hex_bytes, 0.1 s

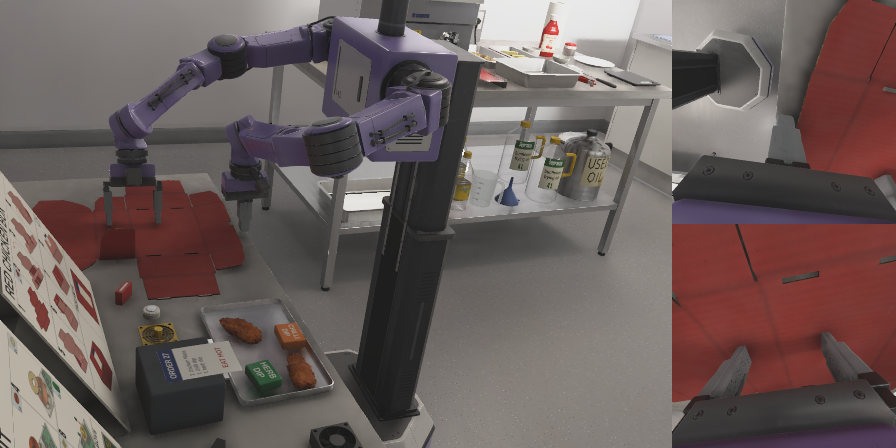R -358 745 1420, 11 94 -32, 94 0 33, 93. L -114 731 1425, 5 100 1, -94 5 -33, 0. Base. Camera 1603, 6 44 90, 99 -13 0

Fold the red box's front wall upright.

80080080080080080000082281C81B800800800FFF800800800
